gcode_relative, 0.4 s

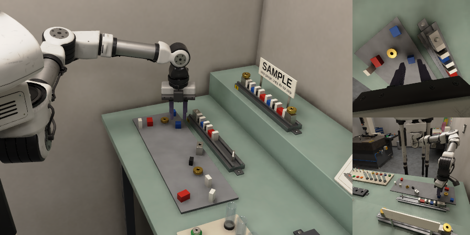R 794 91 58, 1 0 -100, 73 -68 1, 32. Base. Camera 5 -752 751, 58 63 -52, 74 -67 1

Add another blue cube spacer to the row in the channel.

G91 G1 X0.0 Y0.1 Z-23.1 A0.0 B0.0 C-0.3 S32.0
